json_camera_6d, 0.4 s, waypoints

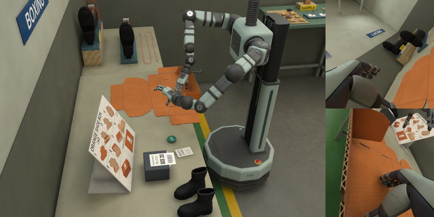R 126 -110 2025, -1 82 57, -58 46 -68, 81, tips 13 -11 103, 18 89 104, 3 87 106, -11 90 102. L 1 -67 1742, -47 29 84, 49 87 -2, 81, tips 12 11 103, 18 -88 105, 3 -90 105, -11 -90 103. Base. Camera 1890, -1 -81 -58
{"right": {"position": [0.126, -0.110, 2.025], "rotation": [0.818, 0.333, -0.469, -0.575, 0.459, -0.677], "gripper": 0.081, "thumb": [0.013, -0.011, 0.103], "index": [0.018, 0.089, 0.104], "middle": [0.003, 0.087, 0.106], "ring": [-0.011, 0.090, 0.102]}, "left": {"position": [0.001, -0.067, 1.742], "rotation": [0.734, -0.401, 0.548, 0.492, 0.870, -0.022], "gripper": 0.081, "thumb": [0.012, 0.011, 0.103], "index": [0.018, -0.088, 0.105], "middle": [0.003, -0.090, 0.105], "ring": [-0.011, -0.090, 0.103]}, "base": [0.000, 0.000, 0.000]}

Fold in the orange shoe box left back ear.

{"right": {"position": [0.130, -0.105, 2.034], "rotation": [0.820, 0.329, -0.469, -0.573, 0.478, -0.666], "gripper": 0.080, "thumb": [0.013, -0.010, 0.103], "index": [0.018, 0.090, 0.104], "middle": [0.003, 0.093, 0.105], "ring": [-0.011, 0.090, 0.102]}, "left": {"position": [-0.020, -0.037, 1.768], "rotation": [0.734, -0.401, 0.548, 0.492, 0.870, -0.023], "gripper": 0.080, "thumb": [0.013, 0.011, 0.103], "index": [0.018, -0.089, 0.104], "middle": [0.003, -0.090, 0.105], "ring": [-0.011, -0.090, 0.102]}, "base": [0.000, 0.000, 0.000]}
